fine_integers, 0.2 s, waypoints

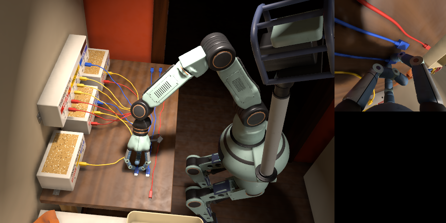R 419 253 11, 2 50 -86, 4 86 50, 21, tips 0 28 103, 13 2 143, -14 2 142. Base. Camera 345 938 1129, -2 -67 -74, -100 -5 7
41855,25285,1093,617,30220,8158,2086,0,2810,10257,1344,182,14263,-1355,151,14243,0,0,0

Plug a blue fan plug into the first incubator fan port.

41856,25274,1047,619,30223,8151,586,0,2814,10246,-878,-50,13007,939,45,12948,-12,-1,0
